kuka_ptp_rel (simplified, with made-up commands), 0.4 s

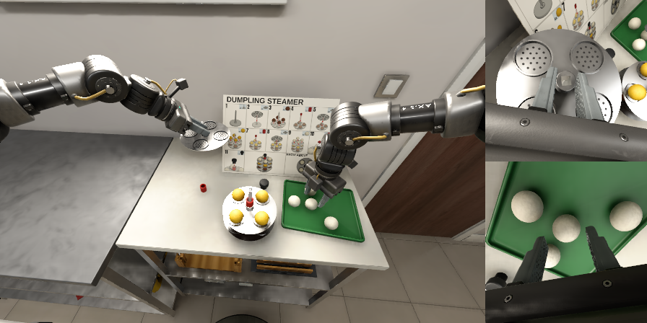R joints 105 23 -121 103 -62 8 40, 519 -193 60, 0 0 -100, -78 -62 0, 50. L joints 100 45 -97 95 -44 14 -94, 639 183 217, 33 -63 -71, -89 -46 -1, 24. Torso joints 744. Base. Camera 132 8 583, 71 7 -70, 9 -100 0

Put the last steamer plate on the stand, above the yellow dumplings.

L: PTP_REL {A1 0.34, A2 -2.81, A3 2.01, A4 9.16, A5 -0.71, A6 3.27, A7 -2.34}
L: GRIP(0.0)
